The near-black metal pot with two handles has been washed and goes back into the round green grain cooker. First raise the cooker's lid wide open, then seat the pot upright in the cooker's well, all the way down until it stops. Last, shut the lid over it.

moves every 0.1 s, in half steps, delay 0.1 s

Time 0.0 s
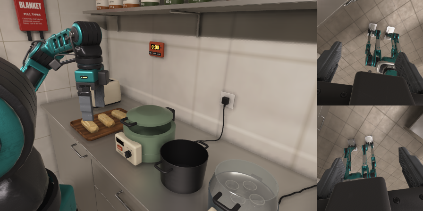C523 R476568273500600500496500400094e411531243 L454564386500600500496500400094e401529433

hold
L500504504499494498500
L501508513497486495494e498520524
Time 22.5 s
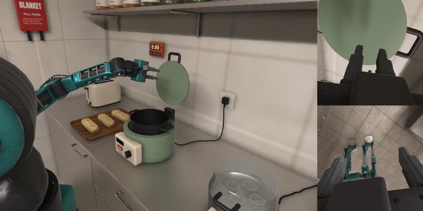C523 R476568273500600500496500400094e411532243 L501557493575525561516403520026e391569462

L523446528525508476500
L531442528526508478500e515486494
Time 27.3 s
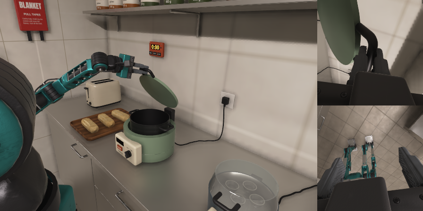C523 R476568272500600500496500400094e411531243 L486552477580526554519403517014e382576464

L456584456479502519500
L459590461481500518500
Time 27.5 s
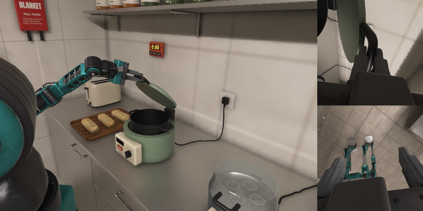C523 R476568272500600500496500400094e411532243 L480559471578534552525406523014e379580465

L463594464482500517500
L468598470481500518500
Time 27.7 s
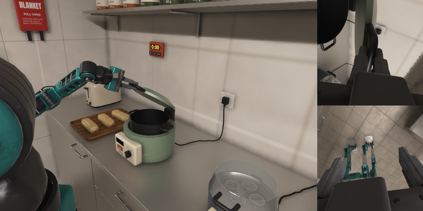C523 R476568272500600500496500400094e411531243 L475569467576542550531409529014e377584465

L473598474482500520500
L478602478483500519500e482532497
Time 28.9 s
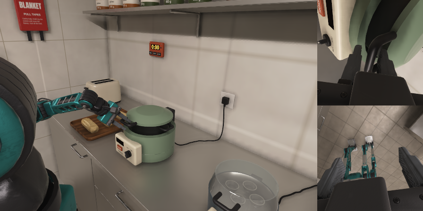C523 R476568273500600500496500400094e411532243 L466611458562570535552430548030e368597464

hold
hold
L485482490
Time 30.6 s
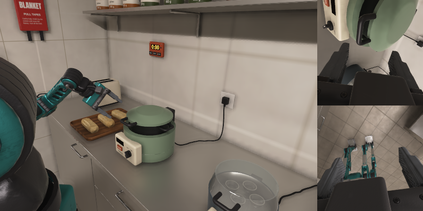C523 R476568273500600500496500400094e411532243 L456588452561570536552430548070e371592465

hold
hold
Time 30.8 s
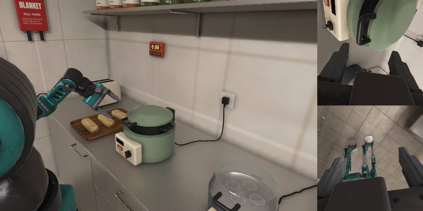C523 R476568273500600500496500400094e411532243 L456588452561570536552430548070e371592465

hold
hold
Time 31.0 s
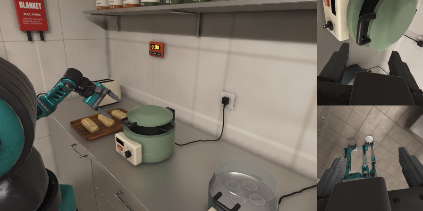C523 R476568273500600500496500400094e411532243 L456588452561570536552430548070e371592465

hold
hold
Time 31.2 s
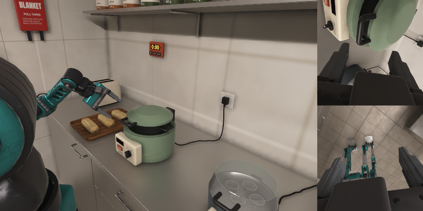C523 R476568273500600500496500400094e411532243 L456588452561570536552430548070e371592465

hold
hold
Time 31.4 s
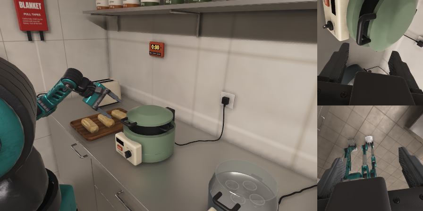C523 R476568273500600500496500400094e411532243 L456588452561570536552430548070e371592465

hold
hold
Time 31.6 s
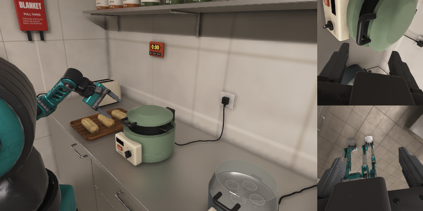C523 R476568273500600500496500400094e411532243 L456588452561570536552430548070e371592465

hold
hold
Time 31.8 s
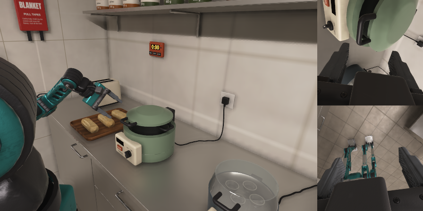C523 R476568273500600500496500400094e411532243 L456588452561570536552430548070e371592465

done
